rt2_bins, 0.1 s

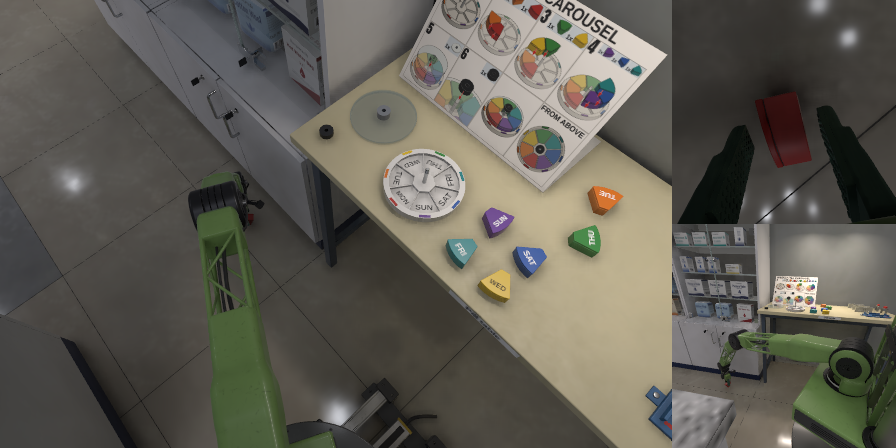R 1036 -11 37, 0 0 -100, -98 19 0, 50. Base. Camera 146 -162 1596, 43 -10 -90, -30 -95 -3

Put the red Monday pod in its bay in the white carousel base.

0 128 128 128 128 128 128 132 128 128 128
